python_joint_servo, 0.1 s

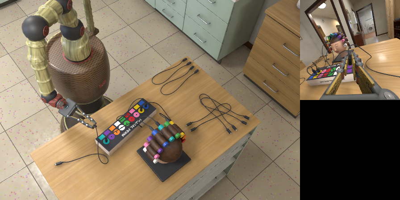R joints 71 13 58 104 104 81 23, 419 -324 999, 99 6 -13, 1 -95 -31, 12. Torso joints 259. Base. Camera 1103 -831 2437, -30 46 -83, 82 58 2
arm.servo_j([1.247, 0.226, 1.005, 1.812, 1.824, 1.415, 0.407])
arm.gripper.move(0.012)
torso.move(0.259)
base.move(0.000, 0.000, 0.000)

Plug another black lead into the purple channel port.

arm.servo_j([1.066, 0.257, 1.130, 1.754, 2.102, 1.504, 0.078])
arm.gripper.move(0.000)
